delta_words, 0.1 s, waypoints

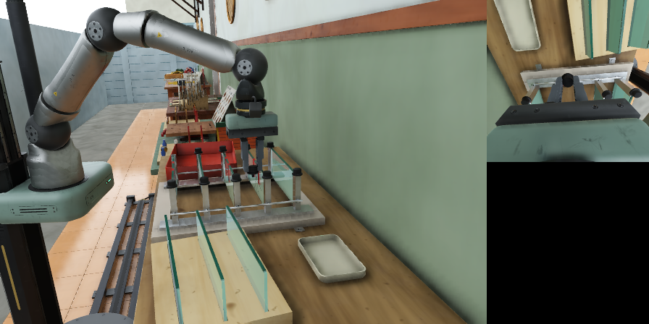R 11 259 801, -1 100 0, -99 -1 -17, 20. Base. Camera 1253, -1 30 95, 100 4 0

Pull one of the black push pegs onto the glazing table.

R right 40 down 50 near 60 cw 1 close 20 B500500500
